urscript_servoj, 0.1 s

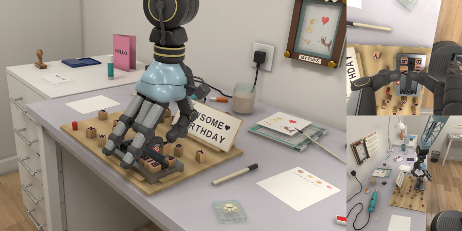R joints -1 40 -34 123 45 30 116, 532 -242 69, 0 0 -100, -100 5 0, 12, tips 0 -19 158, 30 115 165, 0 16 160, -30 116 164. Torso joints 477. Base. Camera 75 -712 399, 66 65 -38, 72 -70 5
servoj([-0.0225, 0.6896, -0.5945, 2.1547, 0.7828, 0.5276, 2.0205])
rq_move(235)
set_thumb([0.000, -0.019, 0.158])
set_index([0.030, 0.115, 0.165])
set_middle([0.000, 0.016, 0.160])
set_ring([-0.030, 0.116, 0.164])
set_torso([0.477])
set_base([0.000, 0.000, 0.0000])

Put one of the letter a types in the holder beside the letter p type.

servoj([-0.0205, 0.6916, -0.5919, 2.1541, 0.7845, 0.5257, 2.0181])
rq_move(255)
set_thumb([0.000, -0.018, 0.157])
set_index([0.030, 0.117, 0.163])
set_middle([0.000, 0.012, 0.159])
set_base([0.000, 0.000, 0.0002])
